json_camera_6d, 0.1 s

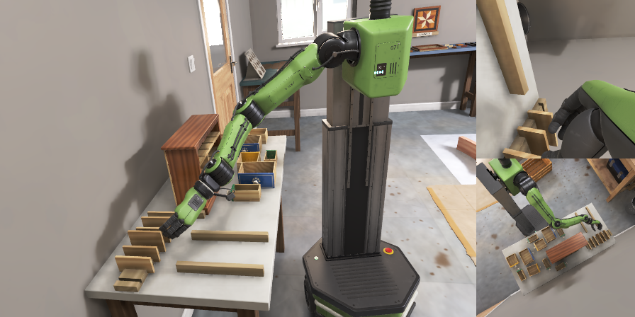R -196 211 944, -69 59 42, -17 43 -89, 24, tips 15 27 125, 21 66 125, 4 66 125, -13 68 122. Base. Camera 663, -11 -90 -42
{"arm": {"position": [-0.196, 0.211, 0.944], "rotation": [0.707, 0.681, 0.192, -0.173, 0.430, -0.886], "gripper": 0.024, "thumb": [0.015, 0.027, 0.125], "index": [0.021, 0.066, 0.125], "middle": [0.004, 0.066, 0.125], "ring": [-0.013, 0.068, 0.122]}, "base": [0.000, 0.000, 0.000]}

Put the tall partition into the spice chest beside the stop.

{"arm": {"position": [-0.196, 0.212, 0.945], "rotation": [0.707, 0.680, 0.193, -0.172, 0.430, -0.886], "gripper": 0.024, "thumb": [0.015, 0.028, 0.125], "index": [0.021, 0.066, 0.125], "middle": [0.004, 0.066, 0.125], "ring": [-0.013, 0.068, 0.122]}, "base": [0.000, 0.000, 0.000]}
